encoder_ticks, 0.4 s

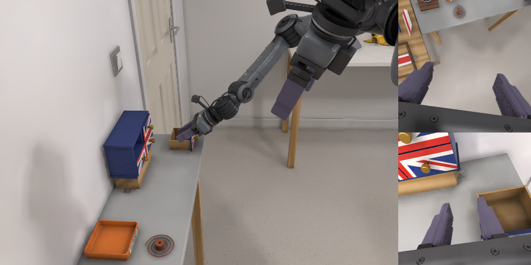R joints 17 73 -56 87 7 -35 -84, 527 -605 89, 72 -41 -57, -50 -87 0, 40. L joints 135 24 -113 86 -64 41 -74, 550 67 545, 15 -34 -93, -83 -55 7, 94. Torso joints 760. Base. Camera 904 517 819, -32 -79 -52, -92 40 -5
2240,2874,1413,3041,2125,1650,1093,40,3581,2322,768,3026,1325,2519,1208,94,760,0,0,2048

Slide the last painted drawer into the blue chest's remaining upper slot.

2123,2985,1366,3116,2252,1675,1146,40,3581,2321,767,3025,1324,2519,1207,94,759,0,0,2048
